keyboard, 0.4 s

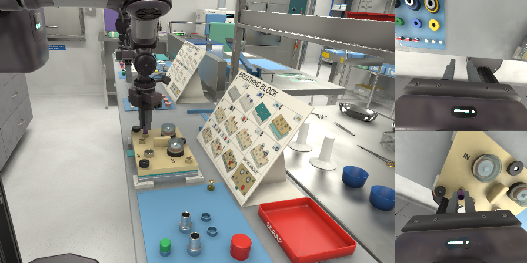R -153 380 891, 0 100 0, 78 0 -63, 14. L -271 300 1197, 0 100 0, 28 0 -96, 27. Base. Camera 1321, 2 40 92, 100 -6 0

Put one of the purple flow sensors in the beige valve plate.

R> f5 e27 x14
